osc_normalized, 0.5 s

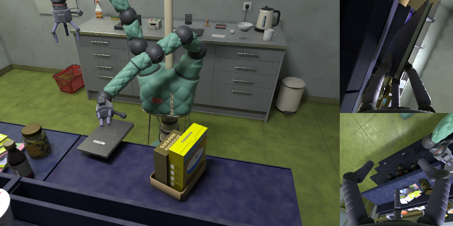R 375 -437 322, 0 0 -100, 0 100 0, 102. L 681 -160 53, 92 40 1, -33 73 60, 21. Camera 1507 288 743, -80 -15 -57, -18 98 -1

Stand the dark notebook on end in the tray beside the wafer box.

[0.000, 0.002, 0.001, 0.000, 0.000, 0.000, -1.00, 0.122, 0.344, 0.201, 0.374, 0.133, -0.367, 1.00]
